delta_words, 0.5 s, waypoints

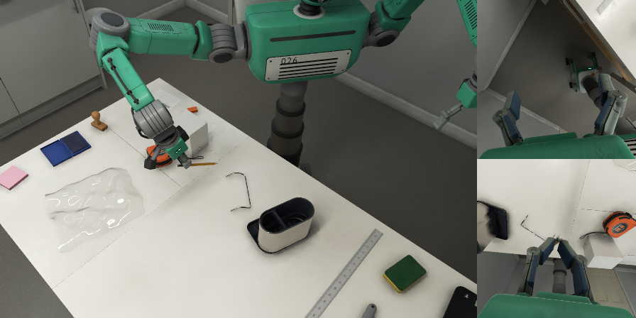R -142 841 736, 24 95 20, -63 0 77, 8. L 626 732 790, 0 100 0, -98 0 -19, 116. Base. Camera 1039, 1 75 67, 100 -1 0

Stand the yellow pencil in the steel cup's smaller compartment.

R right 97 up 80 near 43 tipnear 18 cw 6 tipleft 19 close 7 L right 0 tipaway 0 B500500500
